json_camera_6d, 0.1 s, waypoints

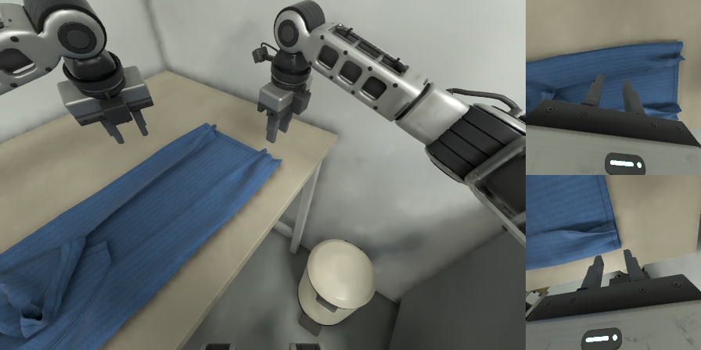R 33 -98 510, -11 60 79, 61 -59 53, 37. L -257 -83 444, -17 44 88, 84 -40 36, 34. Base. Head 0 48. Camera 859, 0 -67 -74
{"right": {"position": [0.033, -0.098, 0.510], "rotation": [-0.783, -0.541, 0.306, 0.612, -0.588, 0.529], "gripper": 0.037}, "left": {"position": [-0.257, -0.083, 0.444], "rotation": [-0.517, -0.800, 0.305, 0.840, -0.405, 0.361], "gripper": 0.034}, "base": [0.000, 0.000, 0.000], "head": [0.000, 0.839]}

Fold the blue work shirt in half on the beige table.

{"right": {"position": [0.003, -0.100, 0.512], "rotation": [-0.802, -0.522, 0.289, 0.587, -0.602, 0.542], "gripper": 0.037}, "left": {"position": [-0.261, -0.082, 0.443], "rotation": [-0.523, -0.797, 0.302, 0.835, -0.410, 0.366], "gripper": 0.034}, "base": [-0.002, 0.000, -0.048], "head": [-0.011, 0.829]}
